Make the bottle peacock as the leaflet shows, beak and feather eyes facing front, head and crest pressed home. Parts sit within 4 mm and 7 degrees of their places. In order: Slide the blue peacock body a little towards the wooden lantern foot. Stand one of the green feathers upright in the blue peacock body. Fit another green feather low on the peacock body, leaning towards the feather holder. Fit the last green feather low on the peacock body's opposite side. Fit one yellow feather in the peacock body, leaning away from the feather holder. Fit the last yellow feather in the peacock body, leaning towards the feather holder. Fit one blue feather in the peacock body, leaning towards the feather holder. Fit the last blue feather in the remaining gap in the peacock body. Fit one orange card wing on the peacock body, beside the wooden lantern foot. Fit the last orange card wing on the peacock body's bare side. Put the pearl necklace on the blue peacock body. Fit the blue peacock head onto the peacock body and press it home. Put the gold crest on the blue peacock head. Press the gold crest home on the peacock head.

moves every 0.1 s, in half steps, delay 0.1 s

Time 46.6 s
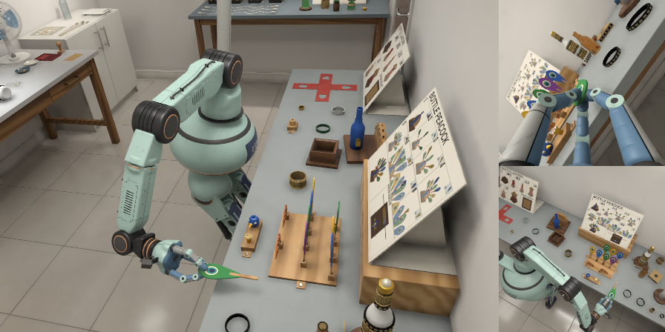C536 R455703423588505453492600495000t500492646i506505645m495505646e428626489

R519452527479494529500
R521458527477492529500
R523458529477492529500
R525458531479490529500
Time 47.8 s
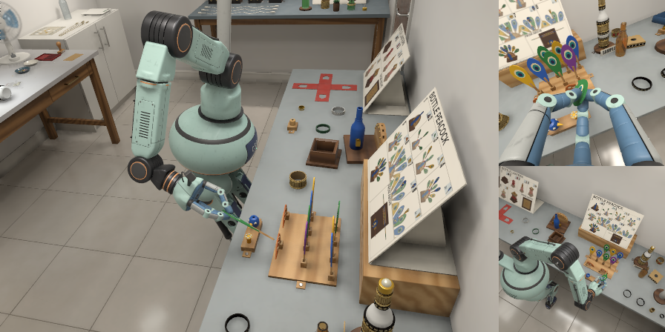C536 R472677444583540461445563446000t500492646i506505645m495505646e444577502

R541460545481480527500
R543462545481480525500
R545464545481480525500
R545464547481478525500
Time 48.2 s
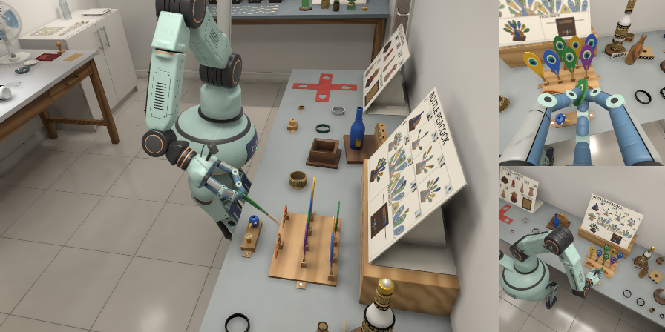C536 R481669454579551466442543430000t500492646i506505645m495505646e454563512

R544466549483478525500
R546468549483476523500
R548470550483476523500
R550472550485474524500
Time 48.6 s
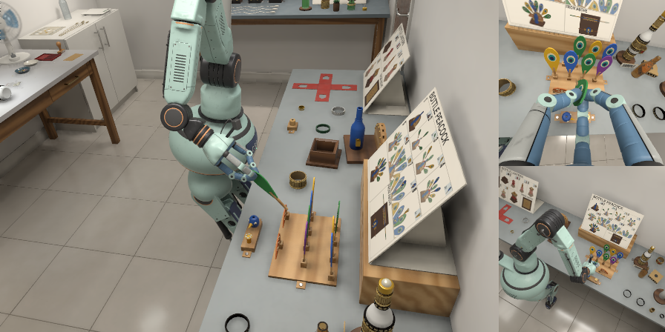C536 R492661466573562471450519416000t500492646i506505645m495505646e467549529

R552470552485474524500
R552474552485474522500
R554476552485472522500
R556478552487470522500
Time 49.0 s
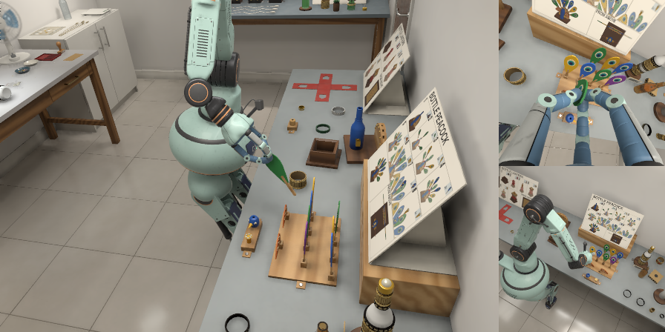C536 R502656476567571477464503407000t500492646i506505645m495505646e474544541

R556480552487470522500
R558482552487470520500
R562484552489470520500
R564486552489470520500
